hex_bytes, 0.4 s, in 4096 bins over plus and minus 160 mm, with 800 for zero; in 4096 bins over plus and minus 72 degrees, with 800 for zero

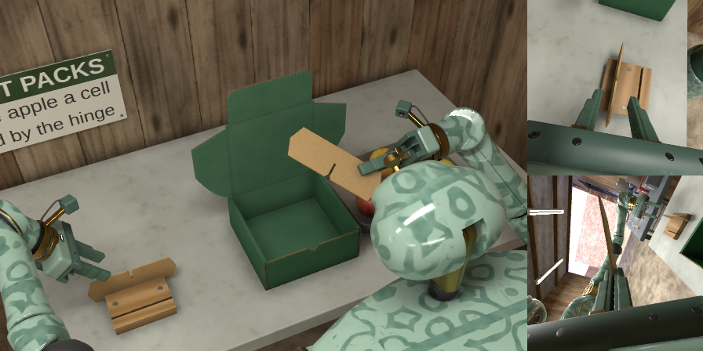R 143 790 843, -90 2 -44, -22 85 48, 2. L -345 963 786, 57 79 23, 39 -1 -92, 38. Base. Camera 1070, -3 69 73, 100 4 0

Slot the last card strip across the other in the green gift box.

7F689B6B86DF7F17D6FFF6B17FA9AE7FA7FB7FBA6F800800800
